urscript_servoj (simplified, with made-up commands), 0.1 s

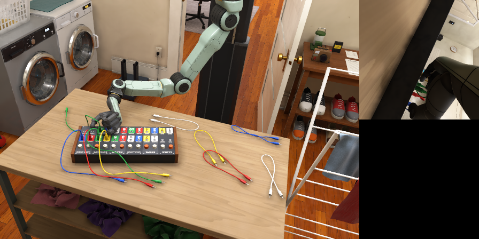R joints 50 27 75 74 -67 -152, 693 -403 73, 89 -39 -24, 41 91 3, 42, tips 19 14 144, 19 99 145, 8 52 89, -14 48 80. Torso joints 599. Base. Camera 1662 220 993, -77 -20 -60, -30 95 6
servoj([0.8685, 0.4742, 1.3050, 1.2869, -1.1693, -2.6609])
rq_move(162)
set_thumb([0.019, 0.014, 0.144])
set_index([0.019, 0.099, 0.145])
set_middle([0.008, 0.052, 0.089])
set_ring([-0.014, 0.048, 0.080])
set_torso([0.599])
set_base([0.000, 0.000, 0.0000])

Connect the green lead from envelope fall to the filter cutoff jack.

servoj([0.8794, 0.4407, 1.3782, 1.2755, -1.1905, -2.6238])
rq_move(161)
set_thumb([0.019, 0.014, 0.145])
set_middle([0.008, 0.053, 0.089])
